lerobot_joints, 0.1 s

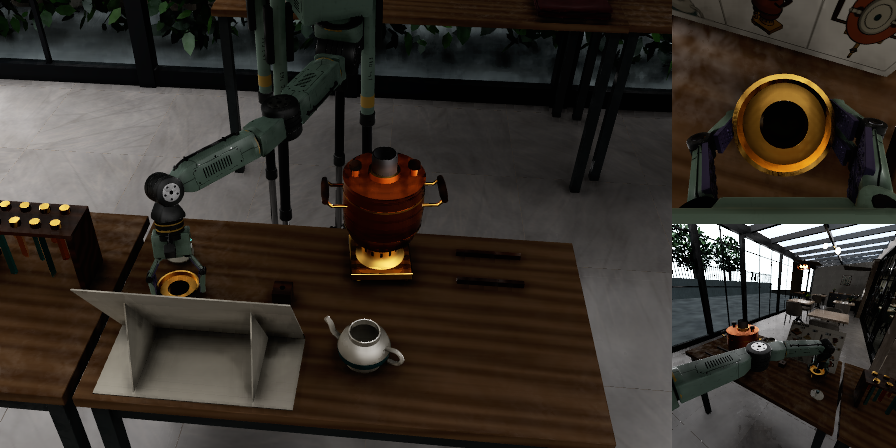R joints 36 89 96 31 -77 -76 119, 749 -574 38, 34 -6 -94, -16 -99 0, 95. Torso joints 617. Base. Camera 2011 -619 1243, -73 25 -64, 32 95 0
{"j1.pos": 36.4, "j2.pos": 89.4, "j3.pos": 95.9, "j4.pos": 31.2, "j5.pos": -77.3, "j6.pos": -76.1, "j7.pos": 119.4, "grip.pos": 79, "t1.pos": 617.0, "forward.pos": 0.0, "left.pos": 0.0, "turn_left.pos": 0.0}

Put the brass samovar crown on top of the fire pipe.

{"j1.pos": 36.1, "j2.pos": 90.4, "j3.pos": 95.3, "j4.pos": 31.7, "j5.pos": -77.3, "j6.pos": -77.2, "j7.pos": 119.4, "grip.pos": 71, "t1.pos": 617.1, "forward.pos": 0.0, "left.pos": -0.1, "turn_left.pos": 0.0}
